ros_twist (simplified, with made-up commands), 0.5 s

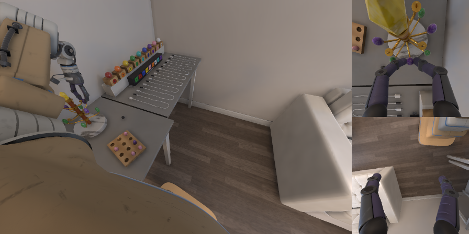R 340 -375 302, 0 0 -100, 0 100 0, 126, tips 0 -74 146, 0 74 147. L 224 715 163, -26 -5 -97, -18 98 0, 12, tips 0 14 145, 0 -15 146. Base. Head 32 50. Camera 87 43 585, 54 34 -77, 53 -85 0

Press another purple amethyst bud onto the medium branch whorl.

right_twist: {linear: {x: 0.000, y: 0.000, z: 0.000}, angular: {x: 0.00, y: 0.00, z: 0.00}}
right_gripper: {position: 0.126}
right_thumb: {thumb_x: 0.000, thumb_y: 0.000, thumb_z: 0.000}
right_index: {index_x: 0.000, index_y: 0.000, index_z: 0.000}
left_twist: {linear: {x: 0.000, y: -0.001, z: 0.000}, angular: {x: 0.00, y: 0.00, z: 0.00}}
left_gripper: {position: 0.029}
left_thumb: {thumb_x: 0.000, thumb_y: 0.022, thumb_z: 0.003}
left_index: {index_x: 0.000, index_y: -0.016, index_z: 0.003}
cmd_vel: {linear: {x: 0.000, y: 0.000}, angular: {z: 0.000}}
head: {pan: 0.00, tilt: 0.00}
